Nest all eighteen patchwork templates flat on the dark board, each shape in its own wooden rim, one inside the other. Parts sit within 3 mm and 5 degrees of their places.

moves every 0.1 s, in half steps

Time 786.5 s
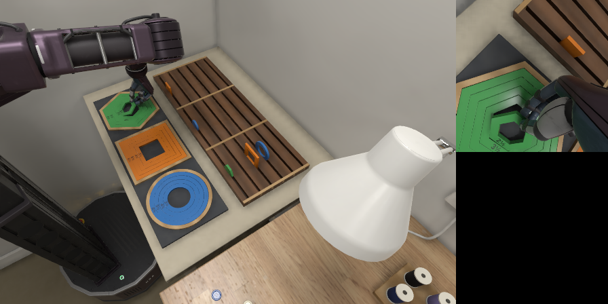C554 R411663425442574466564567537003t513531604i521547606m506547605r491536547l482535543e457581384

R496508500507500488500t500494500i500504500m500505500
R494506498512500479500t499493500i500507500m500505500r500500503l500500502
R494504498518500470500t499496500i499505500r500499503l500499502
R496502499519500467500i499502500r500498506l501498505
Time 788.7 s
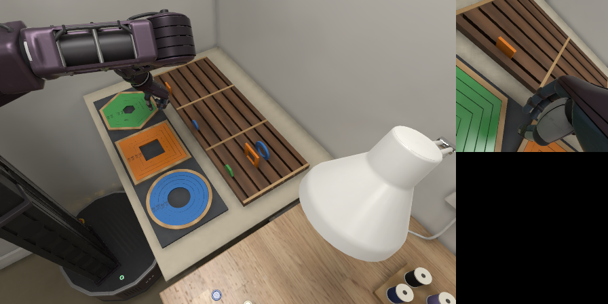C554 R435658412475596486583529549015t513526604i520553606m505553605r492534556l482533550e466570367

R596480441504498489500e527500365
R597482439506500490500e514510359
R595482438505500491500e501510365
R597484439504500489500e492508372
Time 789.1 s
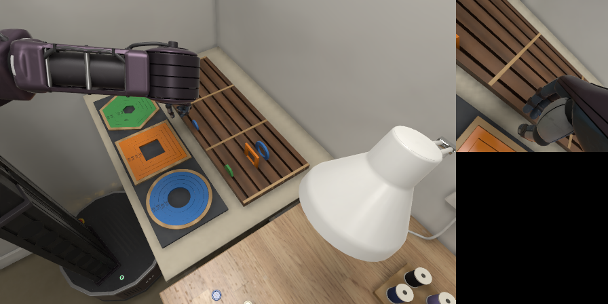C554 R455654400481598490584521550015t513526604i520553606m505553605r492534556l482533550e469571340

R598484442504500489500e486494387
R596484441506500490500e481488407
R596484441506500490500e477488411
R597486439506500490500e474494419
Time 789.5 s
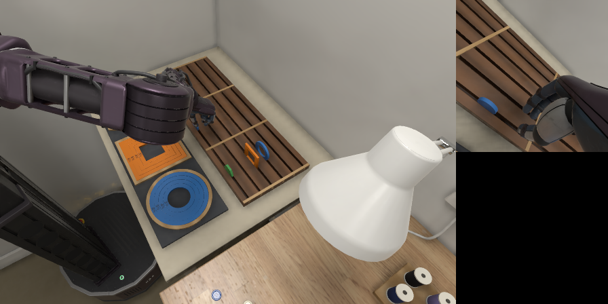C554 R472652389487599493585515551015t513526604i520553606m505553605r492534556l482533550e466570320

R597486439506500490500
R597488439506500490500
R596488441506500490500
R596488441506500490500
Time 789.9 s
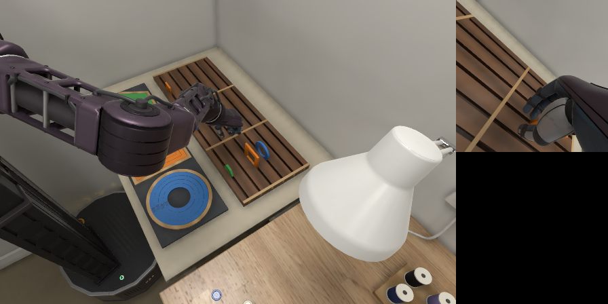C554 R494649375495600497585506552015t513526604i520553606m505553605r492534556l482533550e461569309

R588492446505500491500
R569496456503500493500
R545498472502500494500
hold
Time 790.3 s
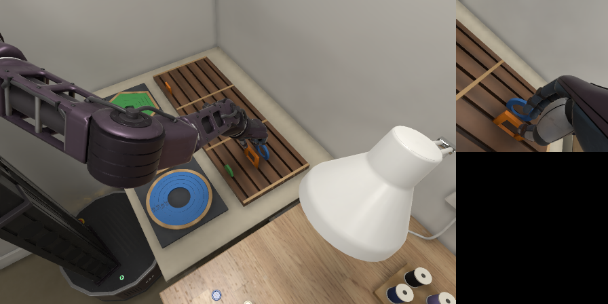C554 R509648366499600500585500552015t513526604i520553606m505553605r492534556l482533550e459568305

R503500499
hold
hold
R499524502
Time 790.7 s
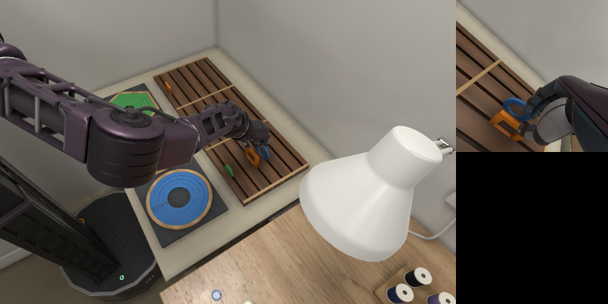C554 R510648366500600500585500552015t513526604i520553606m505553605r492534556l482533550e459568305

R501546503t500505500i500494500m500495500
R500546504
R499528502t500505500i500494500m500495500
R497510501t500505500i500494500m500495500
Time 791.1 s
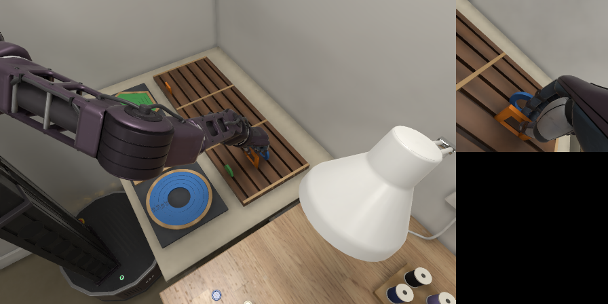C554 R510656366500600500585500552006t513530605i520548606m505549605r492534556l482533550e461571309

Rt500505500i500494500m500495500
Rt500500499i500499499m500497500
Rt501506498i499496498m500498499
R497496501t501511496i499495498m500497498r500500498l500500498
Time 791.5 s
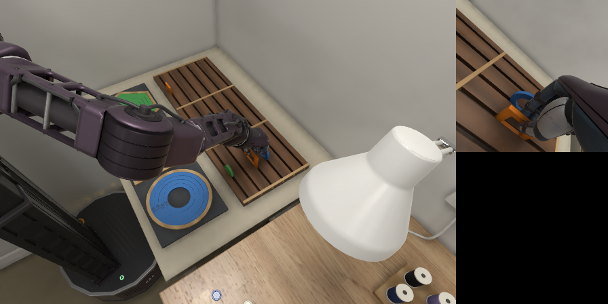C554 R510656366500600500585500552004t513529605i520546606m505546606r492534556l482533550e461571309

R497488501t501515495i499494498m500496497l501500498
R497470501r500500497
R498458499i498492497m499494497l501500498
R497466501r500500498
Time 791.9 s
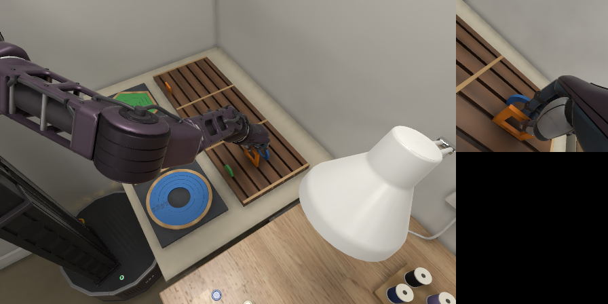C554 R510653366500600500585500552002t513531604i521546606m506546605r492534553l482533548e460570307

Rr500500498l500500498
hold
Rm500494497r500500498l500500498
hold
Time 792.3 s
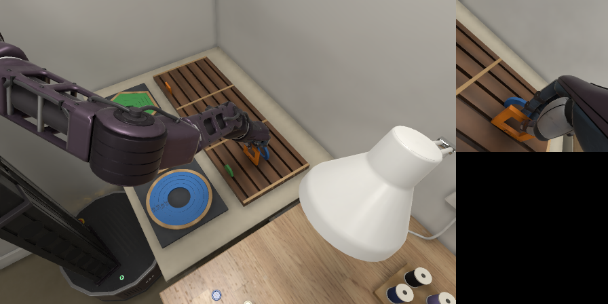C554 R510650366500600500585500552002t512531604i521545606m505546605r492533551l482533546e459569306

R493486502497498501500t502513496r500500498l500501498
R483464506492494505500
R456452513485486511500
R423456522480480518500r500501499l500501499
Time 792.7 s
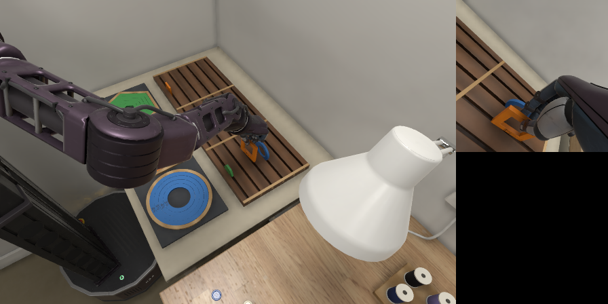C554 R508646367498600497584503554002t512531605i521545606m505546605r492533549l482534544e459568305

R399470529478478519500
R388488534477478521500
R384502534477478521500
R384512534476476523500t503513495r500501499l500500499
